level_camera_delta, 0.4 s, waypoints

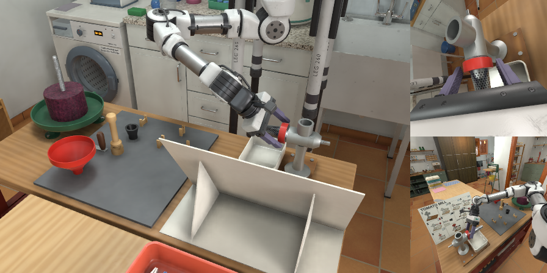R 209 581 833, 72 69 9, -36 48 -80, 71. Base. Camera 1558, -1 58 81, 100 1 0

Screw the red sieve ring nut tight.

R500498502452500521460 B500500500
